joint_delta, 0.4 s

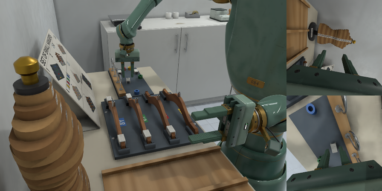R joints 76 89 -104 101 100 -66 -26, 325 -522 46, 0 0 -100, 86 -52 0, 30. L joints 38 37 -68 111 -35 -52 15, 540 78 189, 93 -36 0, 0 0 100, 52. Torso joints 355. Base. Camera 869 322 487, -53 -70 -49, -80 60 0

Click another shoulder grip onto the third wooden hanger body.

R479478489478484540497500 B500500500
